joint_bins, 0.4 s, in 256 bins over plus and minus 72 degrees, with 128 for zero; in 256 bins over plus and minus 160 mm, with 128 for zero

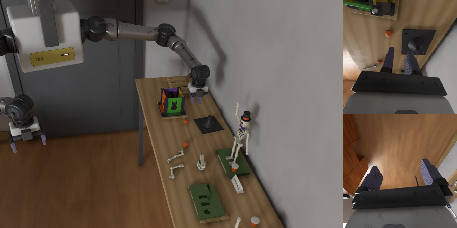R joints 82 37 -77 90 83 -98 52, 578 -203 268, 0 0 -100, 0 100 0, 94. L joints 49 79 -60 79 85 -79 -18, 440 637 148, -1 -1 -100, 28 96 -1, 28. Torso joints 381. Base. Camera 1611 -199 1166, -68 40 -62, 46 89 7

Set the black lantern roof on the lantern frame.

128 128 128 128 128 128 128 255 138 102 130 74 119 127 111 124 128 128 128 128
